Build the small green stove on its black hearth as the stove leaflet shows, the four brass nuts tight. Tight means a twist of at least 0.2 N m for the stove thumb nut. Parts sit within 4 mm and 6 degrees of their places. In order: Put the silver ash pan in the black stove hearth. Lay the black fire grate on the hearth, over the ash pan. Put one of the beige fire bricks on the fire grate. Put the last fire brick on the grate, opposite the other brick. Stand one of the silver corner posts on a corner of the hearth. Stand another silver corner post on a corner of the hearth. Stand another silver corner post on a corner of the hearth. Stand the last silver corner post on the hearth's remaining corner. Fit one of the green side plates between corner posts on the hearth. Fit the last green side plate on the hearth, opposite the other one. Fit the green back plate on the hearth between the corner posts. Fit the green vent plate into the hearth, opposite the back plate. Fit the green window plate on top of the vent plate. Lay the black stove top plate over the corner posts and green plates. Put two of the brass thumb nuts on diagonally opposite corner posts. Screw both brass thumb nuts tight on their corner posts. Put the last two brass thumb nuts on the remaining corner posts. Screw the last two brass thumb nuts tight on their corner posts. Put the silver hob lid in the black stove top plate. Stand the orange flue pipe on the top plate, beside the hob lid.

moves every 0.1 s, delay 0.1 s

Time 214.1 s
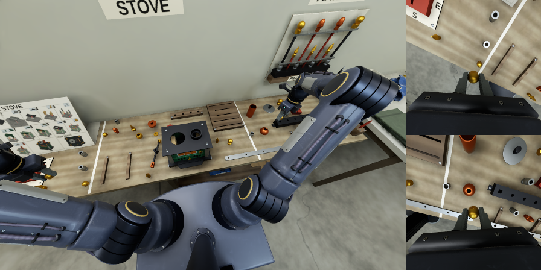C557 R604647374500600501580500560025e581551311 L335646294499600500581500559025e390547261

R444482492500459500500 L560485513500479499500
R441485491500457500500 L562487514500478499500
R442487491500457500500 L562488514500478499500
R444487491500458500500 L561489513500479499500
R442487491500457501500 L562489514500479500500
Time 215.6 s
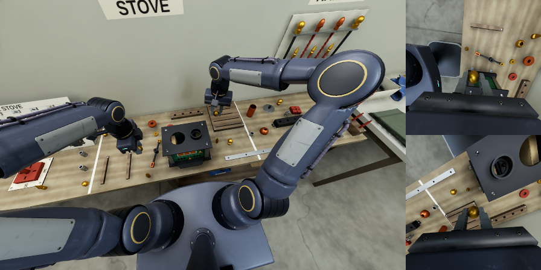C557 R511625362500600500401500511025e564541308 L434627316499600500473500596025e414532248

R467497494500476501500 L549494511500483499500
R476503495500482501500 L537501508500487499500
R485509497500488500500 L525508505500491499500
R492511498500494500500 L513512502501495500500
R497511499 L504512500
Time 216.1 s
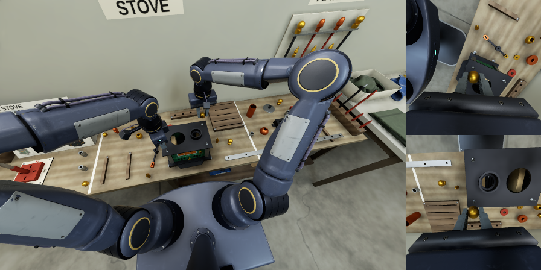C557 R497627360500600500403500474025e557544316 L455628321500600500450500586025e417532262

R500506499 L501506499
L500502499
hold
hold
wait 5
L499499499
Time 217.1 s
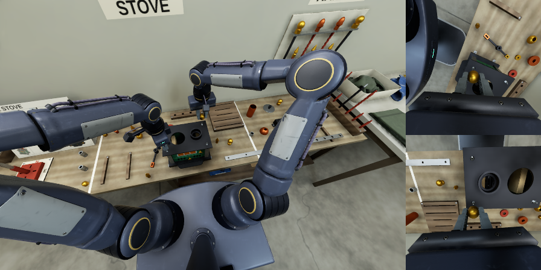C557 R496630360500600500403500474025e557545317 L456630321500600500449500586025e418533264

hold
L500500499
hold
hold
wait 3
R501501499 L500500499
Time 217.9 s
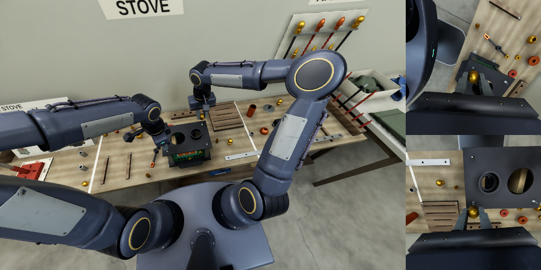C557 R496630360500600500403500474025e557545317 L455630321500600500449500586025e418533264

R501503499501500500500 L500502500500500499500
R500504499 L501505500
R500504499 L501505499
R501505499 L500504499
R501505499 L500504499
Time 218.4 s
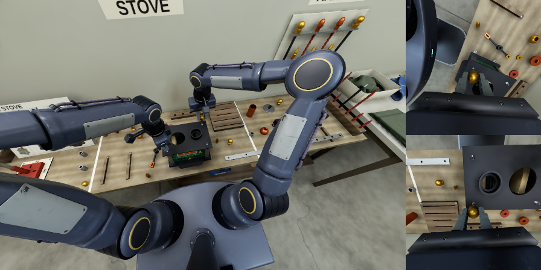C557 R497632360500600500403500474025e557546317 L455633321500600500449500586025e418533266

R500504499 L500504499
R500504499 L500505499
R500504499 L500505499
R500504499 L501505499e497502507
R500504499 L501505499e497502507
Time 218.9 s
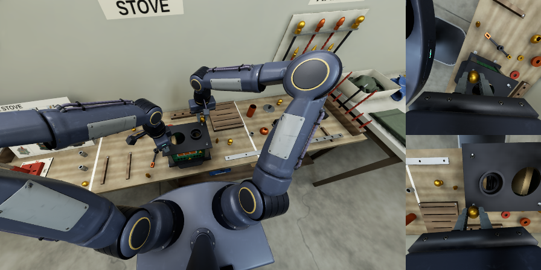C557 R497635360500600501403500474025e556546318 L456636321500600500449500586025e418533267

R500505499 L500505499e500502505
R501505499 L500504499
R501504499 L500504499500501500500
R500504499 L500505499
R500504499 L500505499
